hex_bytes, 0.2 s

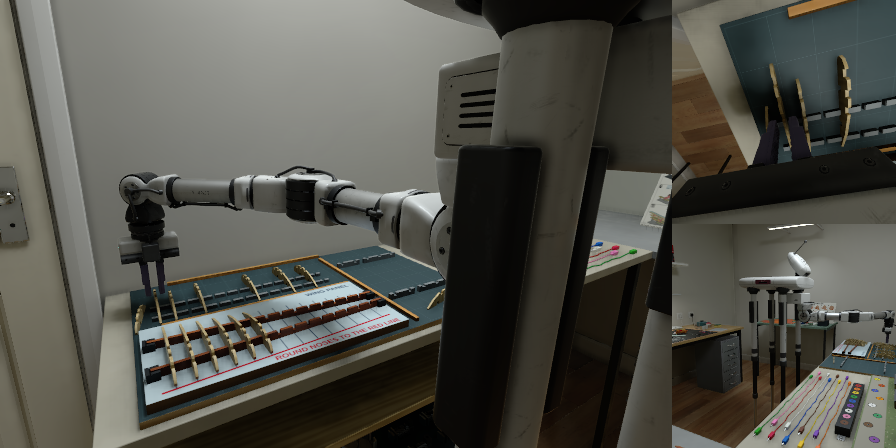R -403 328 745, 0 100 0, 86 0 51, 16. Base. Camera 388, 0 24 97, 100 0 0

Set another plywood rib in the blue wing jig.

7FF8048AD800800800DBB800800800
